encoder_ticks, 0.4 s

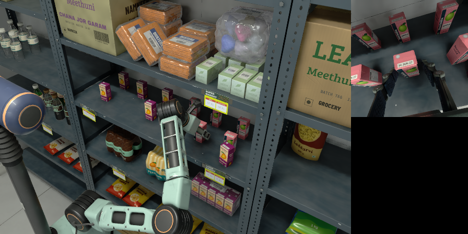R joints 85 71 129 112 99 -85 38, 513 -144 1186, 65 0 -76, 0 -100 0, 66. Torso joints 318. Base. Camera -366 -681 2021, 65 48 -59, 59 -81 -1
3012,2859,3521,3326,3175,1086,2479,66,318,0,0,2048

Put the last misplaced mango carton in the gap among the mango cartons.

2962,2914,3558,3326,3127,1012,2489,66,318,0,0,2048
